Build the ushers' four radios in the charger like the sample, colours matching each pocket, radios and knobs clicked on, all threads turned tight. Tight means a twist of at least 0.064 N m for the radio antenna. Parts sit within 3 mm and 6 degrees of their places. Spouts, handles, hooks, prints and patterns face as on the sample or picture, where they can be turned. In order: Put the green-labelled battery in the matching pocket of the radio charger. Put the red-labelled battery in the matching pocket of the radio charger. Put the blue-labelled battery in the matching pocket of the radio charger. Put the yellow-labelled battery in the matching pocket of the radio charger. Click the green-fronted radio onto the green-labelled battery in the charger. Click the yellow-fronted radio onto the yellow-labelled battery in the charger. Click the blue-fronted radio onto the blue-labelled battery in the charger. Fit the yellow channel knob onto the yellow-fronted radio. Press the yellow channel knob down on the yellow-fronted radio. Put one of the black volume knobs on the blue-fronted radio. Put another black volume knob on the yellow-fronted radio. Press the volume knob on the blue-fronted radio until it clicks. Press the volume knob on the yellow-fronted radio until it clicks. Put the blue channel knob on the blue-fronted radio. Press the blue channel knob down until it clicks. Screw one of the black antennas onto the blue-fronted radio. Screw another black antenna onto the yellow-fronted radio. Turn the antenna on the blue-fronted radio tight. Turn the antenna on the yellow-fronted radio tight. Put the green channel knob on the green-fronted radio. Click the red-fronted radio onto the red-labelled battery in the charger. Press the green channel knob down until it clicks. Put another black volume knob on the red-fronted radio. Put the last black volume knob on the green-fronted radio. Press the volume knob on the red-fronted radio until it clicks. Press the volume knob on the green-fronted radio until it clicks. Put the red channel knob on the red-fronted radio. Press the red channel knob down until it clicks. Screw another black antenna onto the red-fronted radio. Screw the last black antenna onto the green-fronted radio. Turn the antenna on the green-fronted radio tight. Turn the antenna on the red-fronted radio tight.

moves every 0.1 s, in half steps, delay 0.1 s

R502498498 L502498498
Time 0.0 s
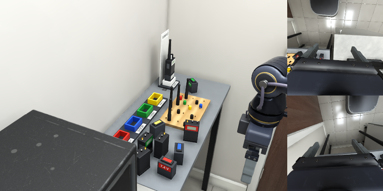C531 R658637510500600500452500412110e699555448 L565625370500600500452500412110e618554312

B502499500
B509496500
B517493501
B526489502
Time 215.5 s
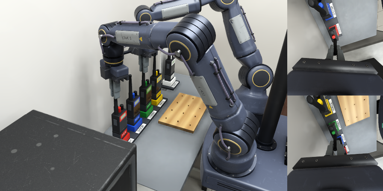C531 R501635514500600500557500418010e578561524 L476635463499600500545500411010e529561406

R502500498500602500500 L502500498500602500500
R502500498500602500500 L502500498500602500500
R502500500500602500500 L502500498500602500500
R502500500500602500500 L502500500500600500500
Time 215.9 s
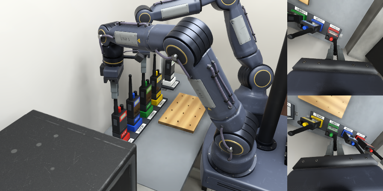C531 R501635514500600500484500401010e578560520 L476635463500600501470500405010e527562404

R502500500500604500500 L502500500498602500500
R502502500502604500500 L502500498500602500500
R502500500502604500500 L502500498500604500500
R502500500500600500500 L502500498500602502500e484512488
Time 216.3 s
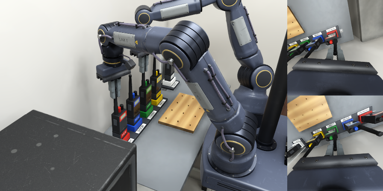C531 R501635514500600500419500442010e578559515 L476635462500600501412500453010e525564402

R502500500500602500500 L502500500498600502500
R502500500502604500500 L502500500500602502500
R504502501502604500500 L502500498500604502500
R504500501500602500500 L502500498500602502500
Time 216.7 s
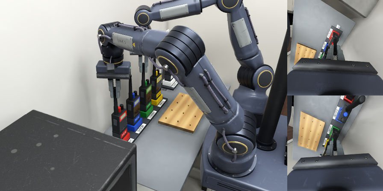C531 R501635514500600500401500514010e578559509 L476635463500600501403500526010e522566399

R504500501500604500500e494500464 L502500500500604502500
R502500500500604500500 L502500500500602502500
R502502500500602500500 L502500500500600502500e480518489
R502500500500598500500 L502500500500598502500
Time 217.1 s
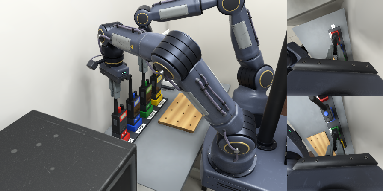C531 R501635514500600500439500579010e577559502 L476635463500600500449500586010e519569397

R502500500500582500500 L500500500500584500500
R502500500500558500500 L502500500500558500500
R504500501500536500500 L502500500500534502500
R504500501500516500500 L502500500500516502500
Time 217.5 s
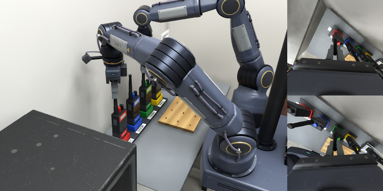C531 R501635514500600500490500599010e576559498 L476635463500600500501500600010e517571396

R504500501500506500500 L502500500500506502500
hold
hold
R502500500500498500512 L502500498500500500512
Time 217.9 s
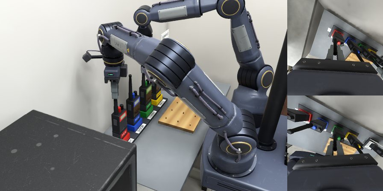C531 R501635514500600500494500600010e576559498 L476635463500600500506500600010e517571396

hold
hold
hold
L502500500
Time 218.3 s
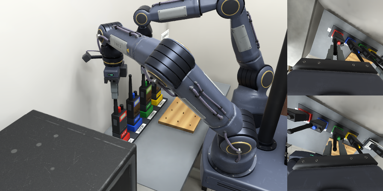C531 R501635514500600500494500600022e576559498 L476635462500600500507500600015e517571396

hold
R504498499500494500500 L504498501500492502500
R504498499500456500500 L504496501500454502500
R504498501500414500500 L504496501500414500500
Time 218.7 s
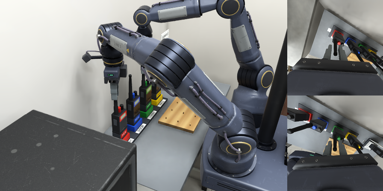C531 R501635514500600500488500599022e576559499 L476635462500600500500500600022e518570396

R502498502500396500500 L502496500502396500500
R502498500500392500500 L502498500500394500500
R502498500500392500500 L502498500500392500500
R502498500500392502500 L502498500500392500500
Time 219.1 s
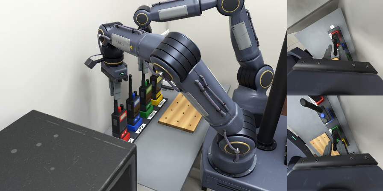C531 R501635514500600500422500562022e577559506 L476635462500600500430500572022e521567399

R504498501500392502500 L504498501500392500500
R504500501500392500500 L504498501500392500500e506494508
R502498500500390500500 L502498500500392500500
R502498500500392500500 L500500498500394500500
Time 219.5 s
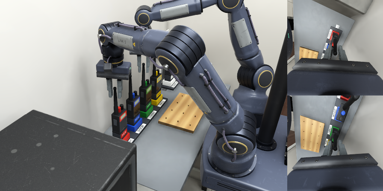C531 R501635514500600500401500486022e578559512 L476635463500600500400500499022e523565401

R502500500500392500500 L504498501500392500500
R504500499500390500500 L504498501500390500500
R504498499500392500500 L502498500500392500500
R502498500500392500500 L502498498500392500500
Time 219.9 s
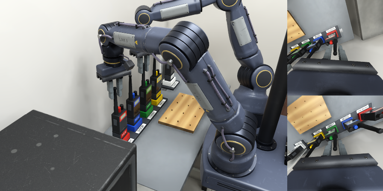C531 R501635514500600500443500418022e578560518 L476635463500600500432500427022e526563404

R502498500500392500500 L502498498502392500500
R502498500500392500500 L502500500500394500500
R502500498500390500500 L504500501500392500500
R502500500500390500500 L502498500500392500500
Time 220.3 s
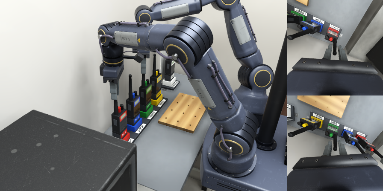C531 R501635514500600500521500402022e578561523 L476635463500600500506500400022e529561406

R504500501500394500500 L502498498500394500500e505498507
R502498500500394500500 L502498500500394500500
R502498498500394500500 L502498500500394500500
R502498498500398500500 L502498500500398500500
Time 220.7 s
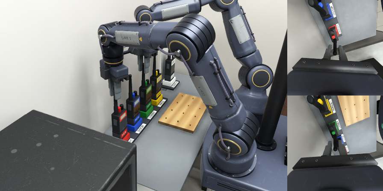C531 R501635514500600500585500447022e577563528 L476635463500600500576500435022e530560408

R502500500500434500500 L502500498500436500500
R502500500 L504500499500478500500
hold
R502498498500500502478 L502498500500500502478
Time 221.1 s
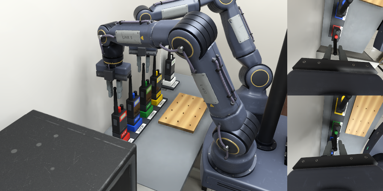C531 R501635514500600500599500484022e577564529 L476635463500600500595500469022e531559409

hold
hold
hold
hold
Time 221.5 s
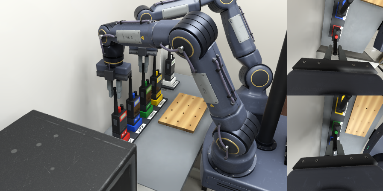C531 R501635514500600500599500484010e577564529 L476635463499600500595500469010e531559409

hold
R502498500500508500500 L502498498502508500500
R502500500500544500500 L502500498500542500500
R502500500500582500500 L502500500500580500500
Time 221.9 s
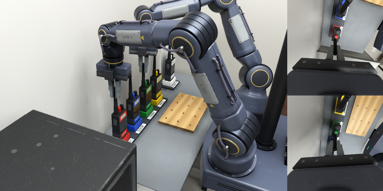C531 R501635514500600499597500477010e577563529 L476635462499600500593501463010e531559409

R504500499500598500500 L502500500500598500500
R502500498500602500500 L502500498500602500500
R502500500500602500500 L502500498500602500500
R502500500500602500500 L502500498500602500500
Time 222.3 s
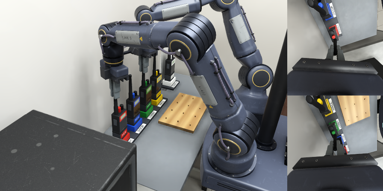C531 R501635514500600500557500418010e578561524 L476635463499600500545500411010e529560406

R502500500500604500500 L502500500500602500500e482510488
R502500500500602500500 L502500500500600500500
R502500500500602500500 L502500498500602500500
R502500500500602500500 L502500498500602500500
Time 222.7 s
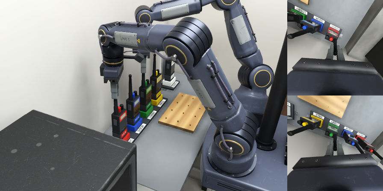C531 R501635514500600500483500401010e578560520 L476635463500600501470500405010e527562404

R502500500500602500500 L502500500498600500500
R502500498500602500500 L502500500498600500500
R504500499500604500500 L502500498500604500500
R504500501500600500500 L502500498500602500500
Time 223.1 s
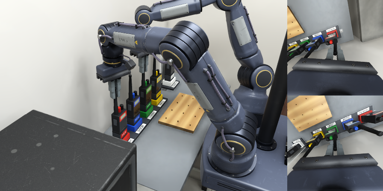C531 R501635514500600500419500442010e578559515 L476635463500600500412500453010e524564402

R502500500500600500500 L504500499500600502500
R502500500500602500500 L502500500500600502500e484514488
R502500498500604500500 L502500498500604500500
R502500500500602500500 L502500498500602500500
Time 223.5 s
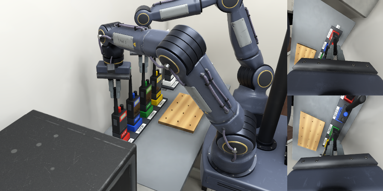C531 R501635514500600500401500514010e578559509 L476635463500600501404500526010e522566399

R502500500500604500500 L502500500500604502500
R504500501500602500500 L502500500500600502500
R504500499500602500500 L502500500500600502500
R502500498500598500500e494504464 L502500500500598502500
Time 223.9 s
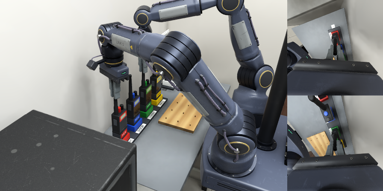C531 R501635514500600500440500580010e577559503 L476635463500600500450500587010e519569397

R502500500500580500500 L502500500500580502500
R502500500500560500500 L502500500500560500500
R502500500500534500500 L502500500500534500500
R502500500500516500500 L502500500500518502500
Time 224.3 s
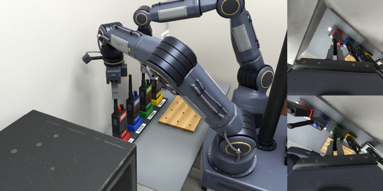C531 R501635514500600500490500599010e576559498 L476635463500600500502500600010e517570396

R504500501500506502500
hold
hold
hold
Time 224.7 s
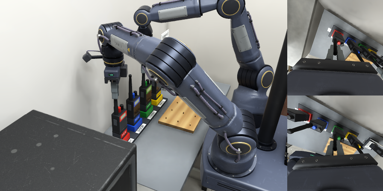C531 R501635514500600500494500600010e576559498 L476635463500600500506500600010e517570396

R502500500500500500512 L502500500500500500512
hold
L502500498
hold
hold
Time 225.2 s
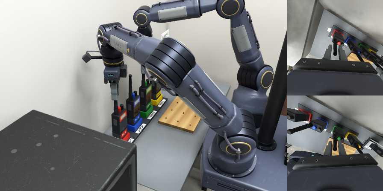C531 R501636514500600500494500600022e576559498 L476636462500600500506500600022e517571396

hold
R502498500500474500500 L502498500500476502500e498502500
R502498500500432500500 L502496500500432502500
R502498500500402500500 L504496501500402500500
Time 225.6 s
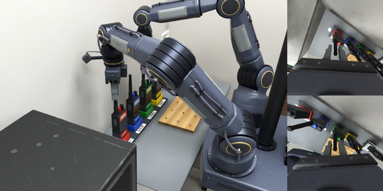C531 R501636514500600500471500596022e576559500 L476635462500600500483500598022e518570396

R504498501500394500500 L503496503502394500500
R504498501500394502500 L502498500500394500500
R502498500500392502500 L502498500500392500500
R502498500500392500500 L504500501500394500500
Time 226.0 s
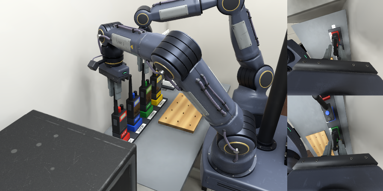C531 R501635514500600500411500546022e578559507 L476635462500600500418500557022e521567399

R502498500500390500500 L504500501500392500500
R504498501500392500500 L502498500500392500500
R504500501500392500500 L502498500500392500500
R502500498500390500500 L502498500500390500500e506494508
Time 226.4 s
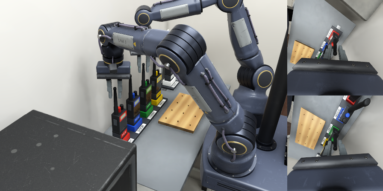C531 R501635514500600500406500465022e578559513 L476635463500600500402500478022e524564402

R502498498500392500500 L502498498500394500500
R502498498500392500500 L502498498500392500500
R504500501500392500500 L504498501500392500500
R502500500500392500500 L504498501500392500500
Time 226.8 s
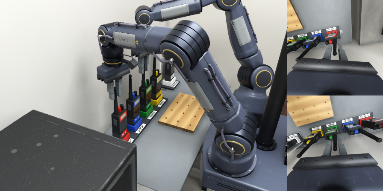C531 R501635514500600500461500408022e578560519 L476635462500600500448500415022e526562404

R502498500500392500500 L502498500502392500500
R502498500500392500500 L502498500500392500500
R502498500500394500500 L502500498500394500500
R502500500500390500500 L502500500500392500500
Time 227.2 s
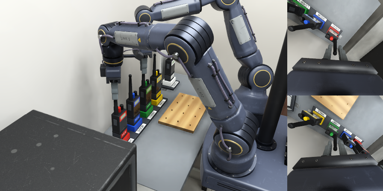C531 R501635514500600500539500408022e578561524 L476635463500600500526500403022e529561406

R502500498500390500500 L502498500500392500500e505496507
R504498499500392500500 L502498500500394500500
R502498498500394500500 L502500498500392500500
R502500500500414500500 L504498499500414500500
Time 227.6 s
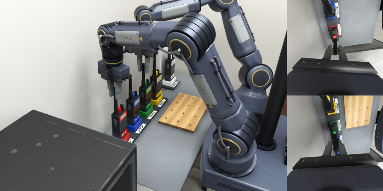C531 R501635514500600500594500466022e577563529 L476635463500600500588500453022e530560408

R502500500500460500500 L502498498500460500500
hold
hold
R502498498500500502478 L504498501500502500478
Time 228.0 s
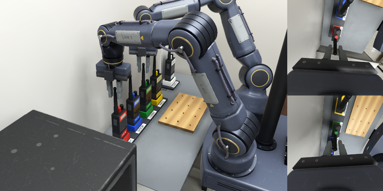C531 R501635514500600500599500483022e577564530 L476635462500600500595500469022e531559409

hold
R504498501
hold
hold
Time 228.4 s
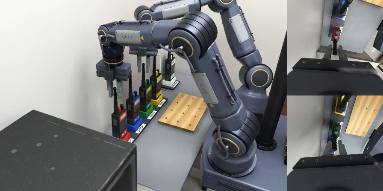C531 R501635514500600500599500484011e577563530 L476635463500600500595500468022e531559409

hold
hold
hold
R502500500500524500500 L502500498500522502500
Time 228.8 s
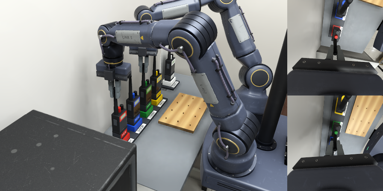C531 R501635514500600500599500484010e577563530 L476635463500600500595500468010e531559409

R502500500500564500500 L502500498500562500500
R502500498500594500500 L502500498500592500500
R502500498500602500500 L502500500500602500500
R502500500500602500500 L502500500500602500500
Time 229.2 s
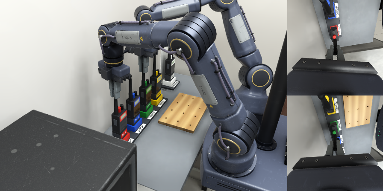C531 R501635514500600500571500430010e578562526 L476635463500600500560500420010e530560407

R502500500500600500500 L502500500500600500500
R502500500500604500500 L502500500500604500500
R502500500500604500500 L502500498500602500500e485512486
R502500500500602500500 L502500498500602500500
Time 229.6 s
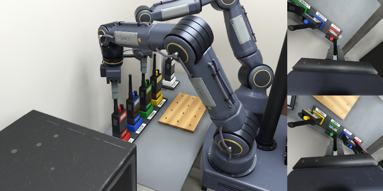C531 R501635514500600500503500400010e578561522 L476635463500600500489500401010e527562405

R502500500500604500500 L502500498500602500500
R502500500500604500500 L502500500500602500500
R502500500500602500500 L502500500500602500500
R502502500500602500500 L502500500500602500500
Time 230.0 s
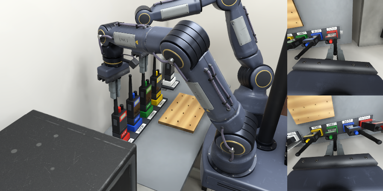C531 R501635514500600500432500427010e578560517 L476635463500600500423500437010e525563403

R502502498500602500500 L502500498500602500500
R504500501500604500500 L502500498500602500500
R504500501500604500500 L502500500500602500500
R504502501500604500500 L502500500500604502500
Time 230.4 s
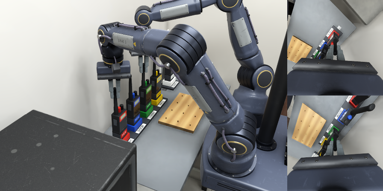C531 R501635514500600500400500496010e578559512 L476635463500600500400500508010e523565401

R502502498500600500500 L502500500500602500500e483514486
R502502500500604500500 L502500498500604500500
R502502500500604500500 L502500498500602500500
R504500501500604500500e492504463 L504500501500602500500
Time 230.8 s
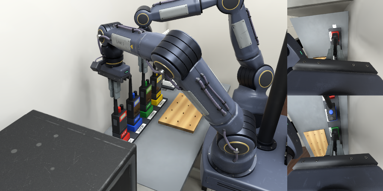C531 R501635514500600500425500566010e577558506 L476635462500600500434500575010e520568398

R504502501500602500500 L504500501500602500500
R502502498500590500500 L502500500500592500500
R502502498500572500500 L502500500500572500500
R504500501500550500500 L502500500500548500500
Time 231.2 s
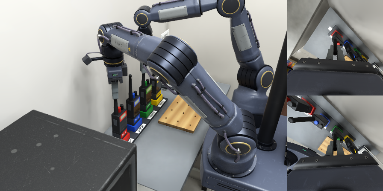C531 R501636514500600500482500598010e576559499 L476635463500600500494500600010e518570396

R504500501500526500500 L502500500500526500500
R504500501500512500500 L504500499500512500500
hold
hold
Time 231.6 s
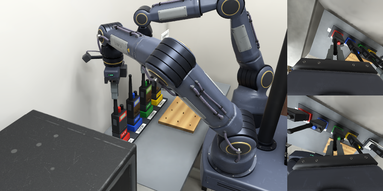C531 R501636514500600500494500600010e576559498 L476635463500600501506499600009e517571396

hold
R502500498500500500513 L502500500500502500513
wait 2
R504500501
hold
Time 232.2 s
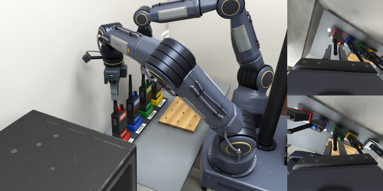C531 R501636514500600500494500600023e576559498 L476636462500600500506500600022e517571396

L504498501
R502492500 L504492501
R502482500 L502482500
R502464500 L502462500
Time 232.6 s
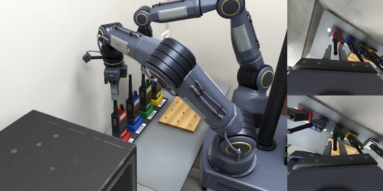C531 R501635514500600500494500600023e577559498 L476635463500600501506499600022e518570396

R502442500 L504442499
R511424496500496500537 L513426497500496500537
R527416488500490500500 L527416488500488500500
R548428478500480500500 L546426478500478500500
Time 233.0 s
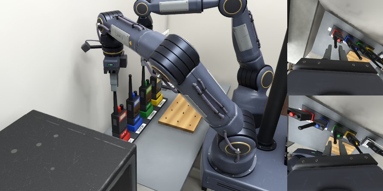C531 R502622513500600500491500600023e581557499 L477622462500600501504499600022e522567396

R565454468500472500500 L567454468500470500500
R572480465500468500500 L573480465498468500500
R569494466500468500500 L567494466498470500500
R558500472500474500500 L556500472500474500500
